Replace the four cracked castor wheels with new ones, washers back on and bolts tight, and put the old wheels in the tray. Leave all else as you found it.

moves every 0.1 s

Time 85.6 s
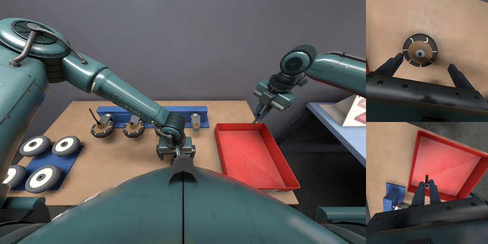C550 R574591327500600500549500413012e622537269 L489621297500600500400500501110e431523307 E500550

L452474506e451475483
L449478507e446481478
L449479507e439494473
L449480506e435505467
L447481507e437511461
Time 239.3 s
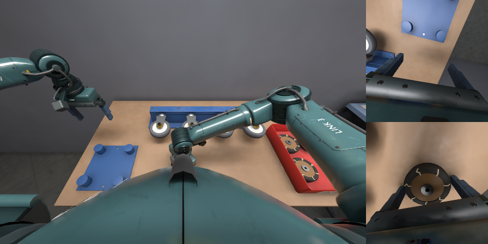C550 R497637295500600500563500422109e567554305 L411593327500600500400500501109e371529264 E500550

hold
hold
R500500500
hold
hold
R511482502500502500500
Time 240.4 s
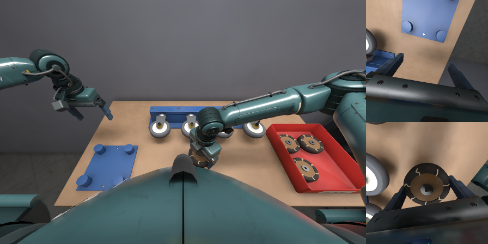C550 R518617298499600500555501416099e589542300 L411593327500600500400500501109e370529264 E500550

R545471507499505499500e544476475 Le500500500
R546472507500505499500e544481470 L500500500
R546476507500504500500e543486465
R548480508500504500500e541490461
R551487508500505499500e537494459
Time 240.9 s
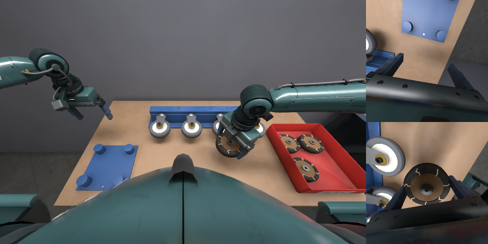C550 R544604302499600500547500412099e613532282 L411593327500600500400500501109e370529264 E500550

R552494507500505499500e532499458
R554499504500505500500e530504453
R554500499500505500500e527505450
R553500494500505500500e523507449
R552501492500505500500
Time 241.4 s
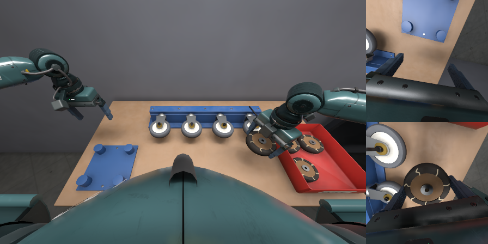C550 R573604302499600500539500408099e628535255 L411593327500600500400500501109e370530264 E500550

R553503491500505499500
R553504491500505499500
R553504491500505500500
R552504491500505500500
R552504491500505500500e499507466
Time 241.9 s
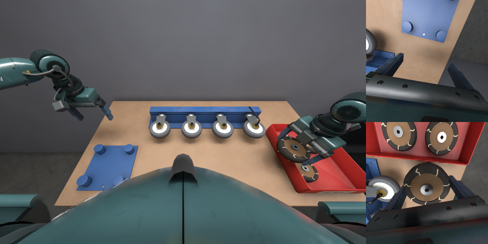C550 R603606296499600500530500405099e633538230 L411593327500600500400500501109e370529264 E500550

R552504491500505499500e498508471
R552504491500505499500e498507475
R553504491500505500500
R552504491500505500500
R553504492500505500500
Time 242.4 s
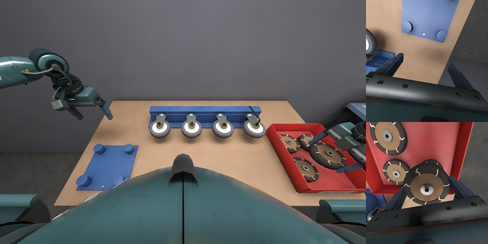C550 R632608291499600500521500402099e631541217 L411593327500600500400500501109e370529264 E500550

R553505492500505499500
R551507492500505499500e499503498
R542519493
R530532495500501500500
R516538498
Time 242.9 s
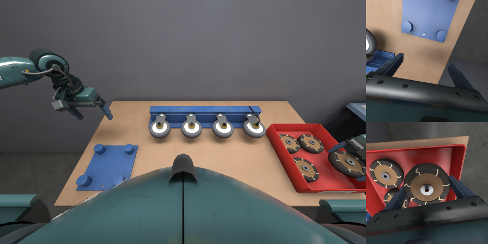C550 R654619287499600500516500401099e631541218 L411593327500600500400500501109e370529264 E500550

R505538501
R499538501
R499535500
R500522500
R500510500500500500510
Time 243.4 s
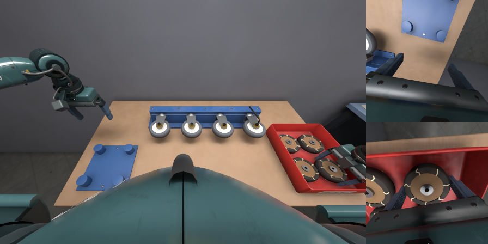C550 R655635287500600500516500401099e632540227 L411593327500600500400500501109e370529264 E500550

R499502500
R499502500500500500500
hold
hold
hold
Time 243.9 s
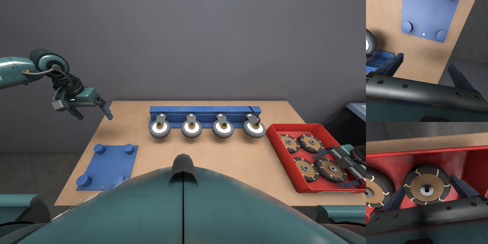C550 R655636287500600500516500401109e632540228 L411593327500600500400500501109e370529264 E500550

hold
hold
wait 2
R500484499 L523501502500508500460
R500467499 L545501503499516500460
R501462500 L554501504499519500460
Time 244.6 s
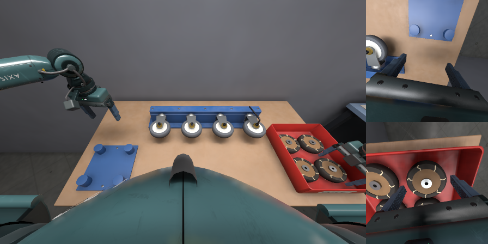C550 R654627287500600500516500401109e632540223 L423593327500600499401500516092e374528270 E500550

R499462500 L554501504499519500460e523493534
R492461501 L554502503499519499460e527492534
R483461503 L553502503499519499460
R471468506 L553502504499519499460
R462476509 L553501504500519499462
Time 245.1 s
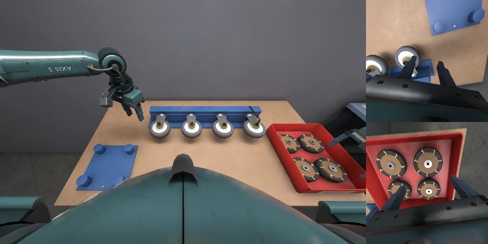C550 R645607289500600500516500401109e631540216 L453594329500600497414502550047e389526288 E500550

R458481510 L553502504500519499500
R457482510 L554502504499519499500
R457482509500500500500 L554502504499519499500e541499524
R457482509 L553501504499518499500
R457481510 L552501504500518499500
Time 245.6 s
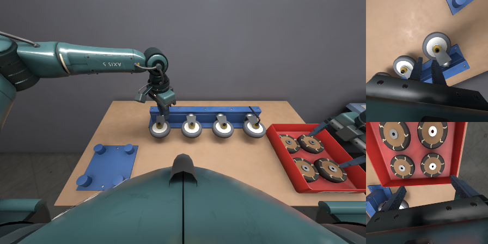C550 R622597295500600500515500401109e632539219 L482595331500600495437504577022e412526303 E500550

R457481510 L553502503500519498500
R457482509 L553502504500519498500
R460483508 L553501504499519498500
R476490505 L552501503499518498500
R492497502 L548502503500521498500
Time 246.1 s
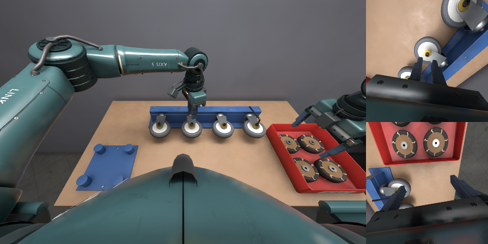C550 R603589299500600500515500401109e633537229 L511596333501600493469507595022e439530308 E500550

L531501502501534498500
L510500501502547497500
L500500501501554496500
L499500500501555496500
L500500500501555496500
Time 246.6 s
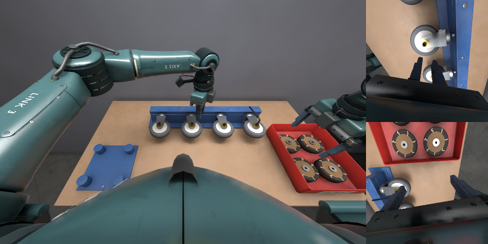C550 R603589299500600500515500401109e633537229 L516596333501600493556505583022e447533308 E500550

L499500500501556496500
L499500500501556496500e498501500
L500500500501551496500
L500500500501532498500
L500501500500512500500
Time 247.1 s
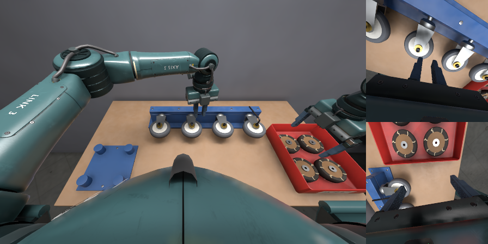C550 R603590299500600500515500401109e633537229 L516596333501600493599500517022e446534309 E500550

hold
L500500500
hold
B500498500
B500494500
B500489500
